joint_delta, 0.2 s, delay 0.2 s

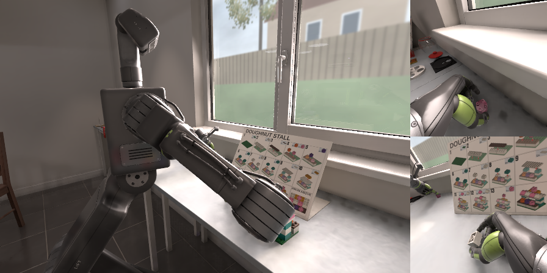R joints 47 50 -92 110 12 -12 104, 368 -21 781, -21 74 -64, 96 27 0, 22, tips 15 21 124, 15 73 125, 6 43 74, -10 40 66, -21 39 60. L joints 11 27 8 93 -5 -72 87, 522 495 802, 50 -7 -87, -13 -99 0, 30, tips 15 -16 124, 15 -78 126, 6 -44 74, -10 -40 66, -21 -39 60. Torso joints 407. Base. Camera -19 -738 1234, 35 91 -22, 93 -37 -3

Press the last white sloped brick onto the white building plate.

R497498502498499499500490t500506500i500492500m500500500l500500500 L500500500500500500500501t500500500i500500500m500500499r500500499l500500500 B500500500
